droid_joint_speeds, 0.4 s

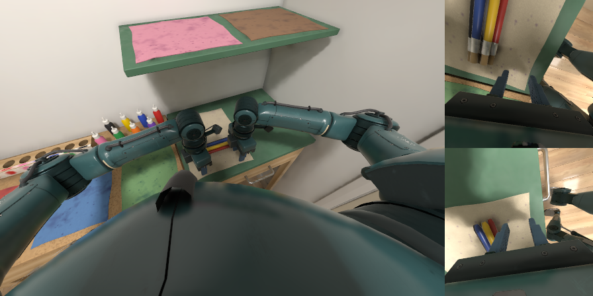R joints 57 41 -74 113 63 -93 -33, 396 -148 835, 2 0 -100, -98 -18 -2, 42. L joints 59 16 -78 103 61 -98 9, 370 1 837, -1 -1 -100, -96 -29 1, 43. Torso joints 391. Base. Head -13 54. Camera 100 -16 1309, 57 -13 -81, -22 -97 0

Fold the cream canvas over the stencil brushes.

[-0.01, 0.00, 0.00, -0.01, 0.02, 0.00, -0.01, 0.62, 0.03, -0.08, -0.05, -0.06, 0.00, 0.02, -0.21, 0.61, 0.000, 0.000, 0.000, 0.000, 0.00, 0.00]
